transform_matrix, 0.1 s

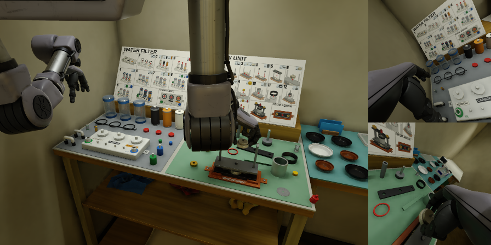R 297 -400 121, -7 0 -100, 0 -100 0, 35, tips 15 22 124, 23 71 125, 5 71 125, -12 43 56, -28 40 51. L 436 224 236, 0 0 -100, -100 0 0, 96, tips 15 12 123, 26 -105 124, 5 -106 125, -16 -106 122, -40 -102 103. Base. Camera -415 -207 569, 88 2 -47, 3 -100 1
right matrix: 0.998 0.003 -0.066 0.297 0.003 -1.000 -0.003 -0.400 -0.066 0.002 -0.998 0.121; gripper: 0.035; thumb: 0.015 0.022 0.124; index: 0.023 0.071 0.125; middle: 0.005 0.071 0.125; ring: -0.012 0.043 0.056; little: -0.028 0.040 0.051
left matrix: 0.000 -1.000 -0.001 0.436 -1.000 0.000 -0.001 0.224 0.001 0.001 -1.000 0.236; gripper: 0.096; thumb: 0.015 0.012 0.123; index: 0.026 -0.105 0.124; middle: 0.005 -0.106 0.125; ring: -0.016 -0.106 0.122; little: -0.040 -0.102 0.103
base: 0.000 0.000 0.000

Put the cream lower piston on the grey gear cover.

right matrix: 0.987 0.142 -0.070 0.274 0.141 -0.990 -0.019 -0.387 -0.072 0.009 -0.997 0.140; gripper: 0.020; thumb: 0.016 0.043 0.119; index: 0.022 0.062 0.123; middle: 0.005 0.060 0.122; ring: -0.012 0.042 0.056; little: -0.027 0.040 0.051
left matrix: 0.000 -1.000 0.000 0.436 -1.000 0.000 0.000 0.224 0.000 0.000 -1.000 0.235
